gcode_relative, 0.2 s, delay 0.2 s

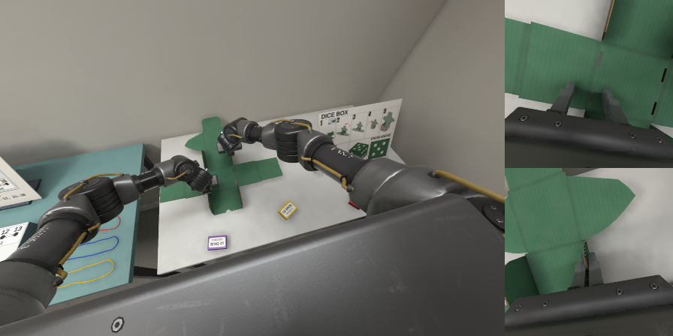R 703 -54 59, 51 -1 -86, -1 -100 0, 3. L 546 82 19, 38 -1 -93, -1 -100 1, 49. Base. Camera 117 -19 765, 53 -14 -84, -26 -97 0

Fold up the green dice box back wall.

T1 G91 G1 X-20.1 Y-0.6 Z9.7 A-0.2 B1.7 C0.1 S4.2
T2 G91 G1 X0.0 Y0.0 Z0.0 A0.0 B0.0 C0.0 S50.4
